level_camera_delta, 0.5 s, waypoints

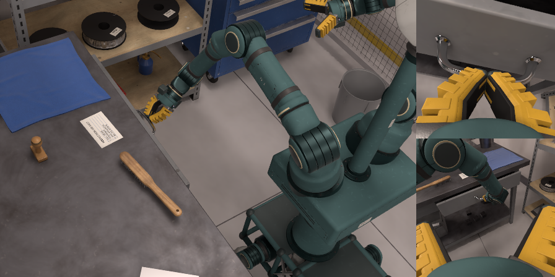R 424 1035 1335, -93 32 -17, -19 -2 98, 87. L -38 1422 1234, -62 62 -48, -62 0 79, 0. Camera 1483, 8 77 63, 99 -11 0

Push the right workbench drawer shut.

R499500500 L430500451498508504500
